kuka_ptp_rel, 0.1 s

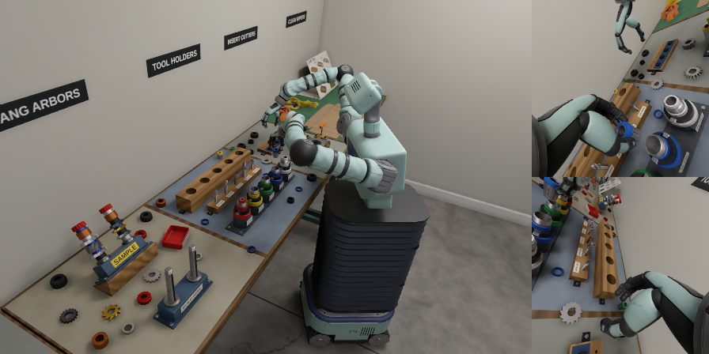R joints 39 127 -37 116 141 -41 -7, 444 -412 203, 0 0 -100, 93 38 0, 44, tips 12 11 105, 20 67 106, 6 67 105. L joints 117 33 -78 105 97 -71 76, 434 -130 213, 0 0 -100, -65 76 0, 24, tips 13 -21 104, 20 -56 105, 5 -58 106. Torso joints 183. Base. Camera 590 1303 1002, -7 -84 -55, -100 4 6

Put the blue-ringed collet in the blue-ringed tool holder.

R: PTP_REL {A1 -0.02, A2 -0.05, A3 0.01, A4 -0.05, A5 0.00, A6 -0.03, A7 -0.01}
L: PTP_REL {A1 -1.25, A2 -0.30, A3 -0.81, A4 0.83, A5 -2.30, A6 0.66, A7 0.96}
L: GRIP(9.1)
